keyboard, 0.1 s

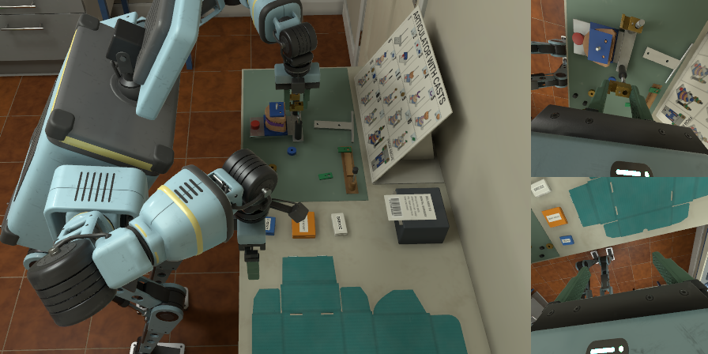R -36 928 583, 0 100 0, 2 0 -100, 110. L 68 1062 1107, 1 100 0, 100 -1 3, 36. Base. Camera 1206, -1 78 63, 100 1 0

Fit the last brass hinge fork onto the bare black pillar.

L> f1 x10
